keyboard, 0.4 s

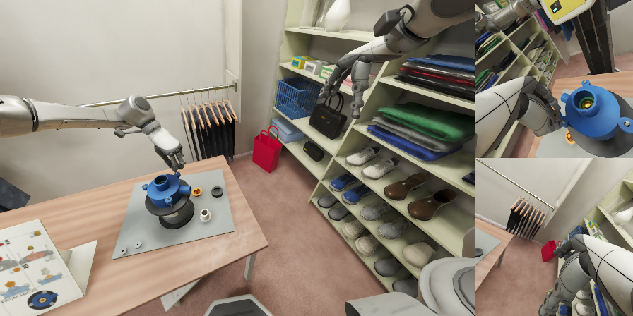R 260 173 399, 0 100 0, -13 0 99, 104, tips 9 -10 133, 25 112 135, 7 113 135, -11 113 131. L -249 443 430, 0 100 -1, -89 0 46, 15, tips 16 -35 134, 25 -65 135, 6 -68 135, -12 -47 60. Base. Camera 700, 0 68 73, 100 0 0

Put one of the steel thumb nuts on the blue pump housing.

R> a1 L> a1 f3 x15 thumb -1 6 2 index 0 -2 0 middle 0 -2 1
